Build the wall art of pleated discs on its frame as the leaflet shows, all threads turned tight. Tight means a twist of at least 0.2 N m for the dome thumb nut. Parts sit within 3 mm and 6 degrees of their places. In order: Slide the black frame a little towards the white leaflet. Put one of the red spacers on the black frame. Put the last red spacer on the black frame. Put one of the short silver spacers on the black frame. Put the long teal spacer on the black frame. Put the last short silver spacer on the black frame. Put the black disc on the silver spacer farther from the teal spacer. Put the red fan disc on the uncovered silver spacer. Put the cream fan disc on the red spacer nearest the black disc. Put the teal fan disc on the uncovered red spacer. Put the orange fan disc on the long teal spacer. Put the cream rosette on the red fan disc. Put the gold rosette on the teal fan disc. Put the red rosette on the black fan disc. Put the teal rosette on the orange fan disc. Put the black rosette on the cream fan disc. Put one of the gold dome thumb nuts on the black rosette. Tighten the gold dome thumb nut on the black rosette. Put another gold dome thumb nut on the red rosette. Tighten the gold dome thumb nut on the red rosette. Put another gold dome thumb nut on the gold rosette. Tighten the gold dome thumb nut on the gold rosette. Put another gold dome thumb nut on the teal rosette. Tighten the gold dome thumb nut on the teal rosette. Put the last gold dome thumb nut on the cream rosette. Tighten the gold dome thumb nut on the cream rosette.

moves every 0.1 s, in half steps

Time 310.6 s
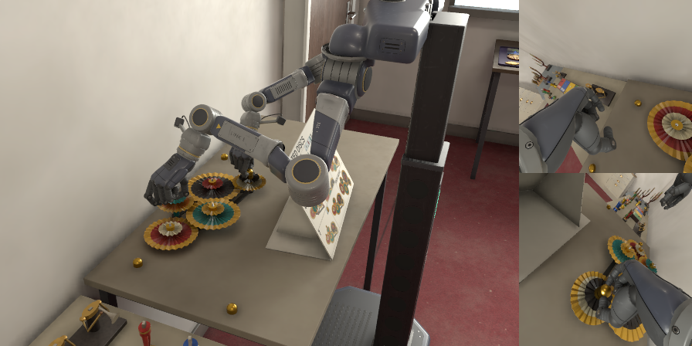C530 R491721622500600501462500407011t517528606i518565608m506543566r490540558l479540553e555656694 L442687528501600500584499555019t516477607i517429608m506457574r490460566l479461559e525650494

R504500502500576500500i502491496m500500497r500501498l500501498
R504500502500574500500
R504500502498568501500
R503500501498542501500m500501499r499501499l500501499
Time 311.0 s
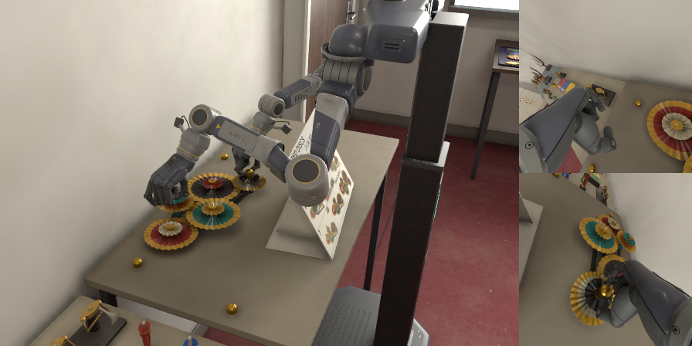C530 R491721623499600500422499438011t517528606i518565608m507543564r490541557l478541552e565662695 L442687528501600500584499555019t516477607i517429608m506457574r490460566l479461559e525650494

hold
hold
Rm500501499r500502499
Rt501505498i501493497m500501500r500501500
Rt500502499i500498499m500500501
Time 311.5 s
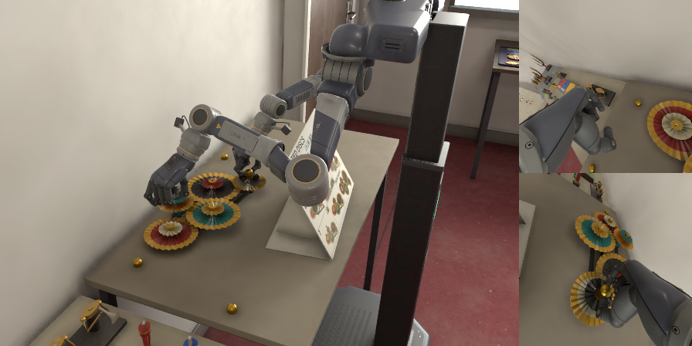C530 R491721623499600500420499440012t517528606i518565608m506545563r490543556l478542551e566664694 L442687528501600500584500555019t516477607i517429608m506457574r490460566l479461559e525650494

R502500499500492500500t500499500i500501500m500499501r500499500e487484509
R503500498502464499500t500497500i500502500m500499500r500499500e464458521
R502500499502438499500t500496500i500503500
R500500500500428500500t499495500i499504500
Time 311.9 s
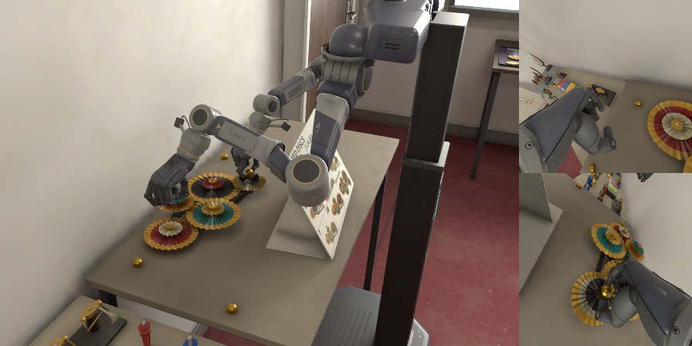C530 R491722622500600501443500418016t517525607i518567608m506544563r490542556l478542551e560656697 L442687528501600500584499555019t516477607i517429608m506457574r490460566l479461559e525650494

R498498501500426500500t499498500
R502498499500420500500t500499500i499503500m500500505r500499504l500498503
R505498497500412500500m500499507l500499504
R505498497500406500500m500500508r500499507l501498506
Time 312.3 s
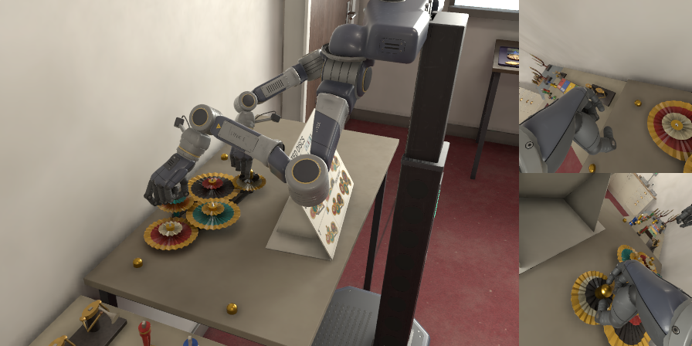C530 R491722622500600501503501400019t516523607i517571608m506543569r490541560l478541554e549652692 L442687528501600500584500555019t516477607i517429608m506457574r490460566l479461559e525650494

R503498498500402500500m500500506l501500503
R503498498499400498500r500500504e422468415
R503498498500406500500m500500502r500500502l500500502
R503496501498442501500r500500502
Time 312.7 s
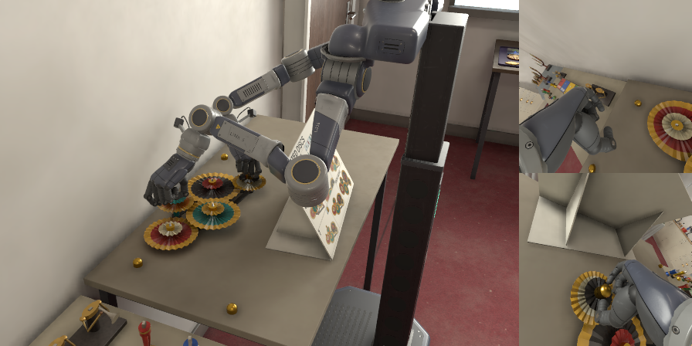C530 R491721621500600500566500425019t516523607i517571608m506543573r490540565l478540558e534646675 L442687527501600500584499555019t516477607i517429608m506457574r490460566l479461559e525650494

R504498502500480500500
Rm500500501
Rl501499501
hold
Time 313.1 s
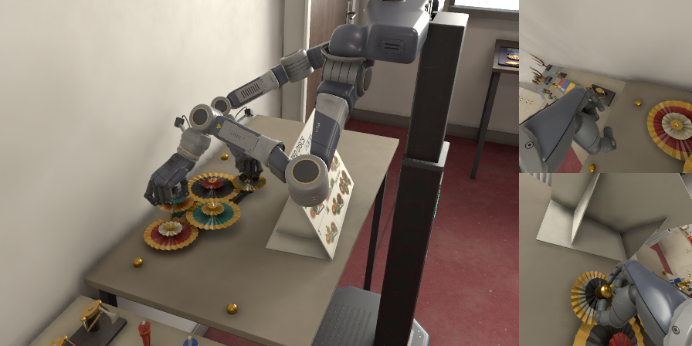C530 R491721621500600500569500428019t516523607i517571608m506543574r490540566l479539559e533646673 L442687528501600500584500555019t516477607i517429608m506457574r490460566l479461559e525650494

hold
R504500499500502500500t501509500i501491500
R504498499500504500500t501506500i500498499
R504498502498506501500t501503499i501497498m500500498r500500499l500500499
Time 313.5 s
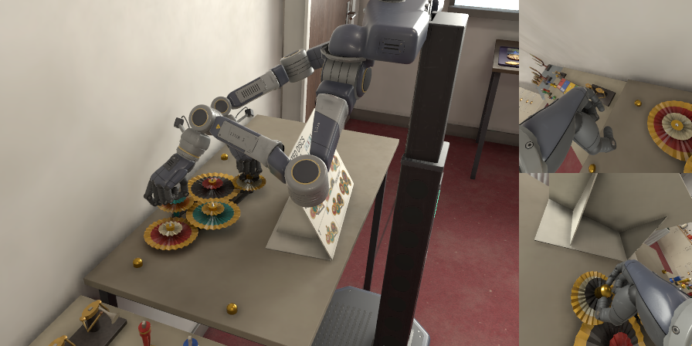C530 R491721621500600500568500426013t517527607i517567608m506543574r490540566l479539559e533646673 L442687527501600500584499555019t516477607i517429608m506457574r490460566l479461559e525650494

R503498501498506501500t501504497i501496497m500500497r500500497l500500497
R503500501500506500500t501506497i501494498m500500497l501500497
R503498501500512500500m500500497r500500497
R504498502501544502500t501507498i501494499m500500497r500500497l501501497e526510543
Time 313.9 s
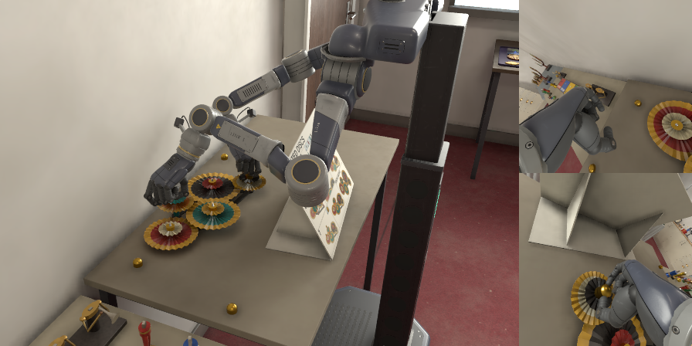C530 R491722621500600500560500420011t517528606i518565606m507543570r490540563l479539556e534647675 L442687527501600500584499555019t516477607i517429608m506457574r490460566l479461559e525650494

R502500503501580502500t501508498m500500497
R503500505500596500500i501494498m500500497r500500497l500500498e568526577
R503500505498598501500m500500497r500500497l500500498
R502500503500594500500m500500497l500500498e563518556
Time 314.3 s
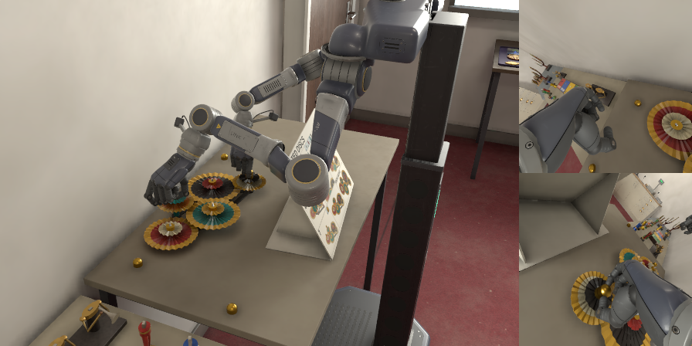C530 R491721622500600500493500400011t517529606i518565607m507543567r490540559l479540553e548652691 L442687528501600500584499555019t516477607i517429608m506457574r490460566l479461559e525650494

R502500503500588500500m500500497r500501498l500501498
R504500502498580501500
R504500502498574501500i501493498m500501498r500501499l500501499
R506500501500572500500
